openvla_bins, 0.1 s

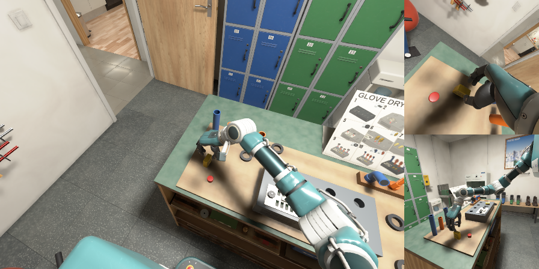R 25 79 749, 1 62 79, -87 -38 31, 32, tips 16 23 124, 24 70 125, 7 71 125, -10 40 66, -21 39 60. Base. Camera 732, 0 -62 -79

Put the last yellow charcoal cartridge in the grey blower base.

128 130 131 128 127 129 87 128 128 128 128 128 128 128 128 128 128 128 128 128 128 128 128 128 128
